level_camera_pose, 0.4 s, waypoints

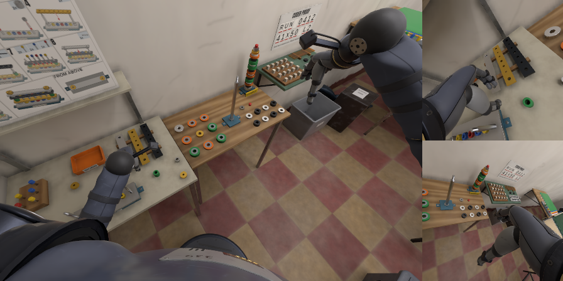R 294 333 432, 0 100 0, 18 0 98, 96, tips 15 -12 123, 21 106 124, 4 106 125, -13 107 122, -28 104 102. L -303 616 316, -1 100 2, 60 2 -80, 33, tips 15 -23 124, 24 -71 126, 6 -71 125, -10 -40 66, -21 -39 59. Base. Camera 1521, 0 82 58, 100 0 0
R573583358500600500518500598096t500500500i500500500m500500500r500500500l500500500 L424654329499600502560502420033t500500500i500500500m500500500r500500500l500500500 B500500500

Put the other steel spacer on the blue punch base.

L451663342500600501520501402032m500501500
